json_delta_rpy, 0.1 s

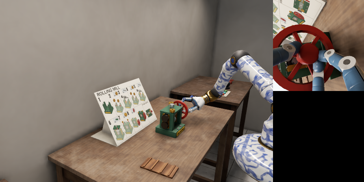R 582 -191 885, 62 66 -43, -57 1 -82, 17, tips 0 -38 146, 4 2 146, -6 3 146. Base. Camera 100 1064 1402, 53 -80 -28, -83 -56 1

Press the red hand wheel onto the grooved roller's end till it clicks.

{"arm": {"grip": 0.21}}
